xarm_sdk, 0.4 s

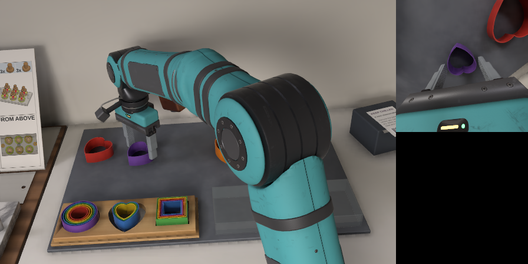R 802 263 37, -1 0 -100, 79 62 0, 73. Camera -168 233 734, 82 -10 -57, -16 -99 -6
arm.set_servo_cartesian([802.1, 262.6, 37.2, -179.8, -0.2, 128.3])
arm.set_gripper_position(568)

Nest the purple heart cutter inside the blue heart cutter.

arm.set_servo_cartesian([802.2, 262.9, 35.3, -179.8, -0.2, 128.2])
arm.set_gripper_position(406)
